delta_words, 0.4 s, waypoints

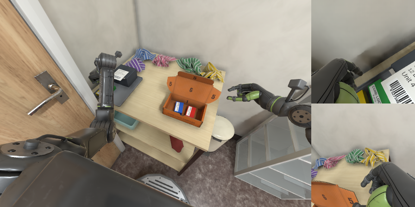R 327 379 358, -76 53 37, 44 1 90, 21, tips 15 21 124, 16 72 125, 6 43 75, -10 40 66, -22 39 60. L -305 475 533, -4 100 7, 90 7 -42, 56, tips 15 2 124, 15 -95 125, 6 -43 74, -10 -40 66, -22 -39 59. Base. Camera 1335, 0 78 62, 100 0 0

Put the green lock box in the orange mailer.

R right 0t500500500i500500500m500500500r499500500l500500500 L right 13 down 24 away 7 tipaway 0 open 1t500500500i500500500m500500499l500500500 B500500500
